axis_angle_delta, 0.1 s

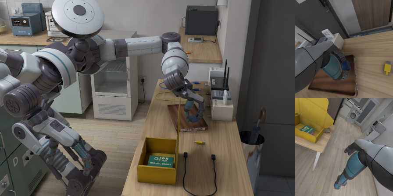R 430 -602 213, 0 0 -100, 100 0 0, 119, tips 21 -14 152, 30 130 154, 6 130 155. L 718 108 67, 0 -1 -100, -69 -73 0, 38, tips 22 -28 153, 31 -86 154, 6 -87 155. Base. Camera 931 -1297 820, -29 86 -42, 95 31 0

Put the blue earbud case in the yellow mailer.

right position: 0.0 0.0 0.0
left position: -2.1 -2.6 2.1; rotation: 0.02 -0.01 -1.00 13.4; gripper: 2.4; thumb: 0.2 -2.3 -0.6; index: -0.1 1.6 -0.4; middle: 0.0 0.9 -0.2
base: 0.0 0.0 0.0
